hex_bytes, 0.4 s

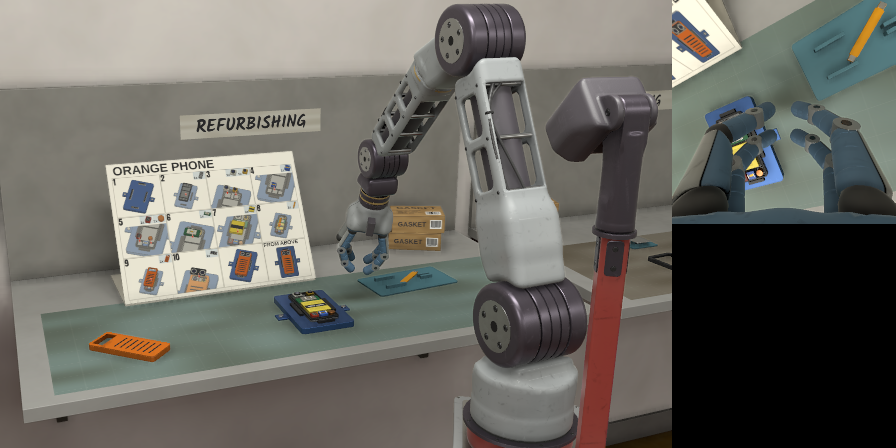R 55 573 1630, -15 94 30, 99 15 3, 16, tips 18 -17 146, 18 16 146, -18 15 146, -18 -17 146. Base. Camera 661, 0 29 96, 100 -1 0

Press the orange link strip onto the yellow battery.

B02B668E677D857B78EAE8008247FC8007E27FB8007CE7F480082C7F4800800800
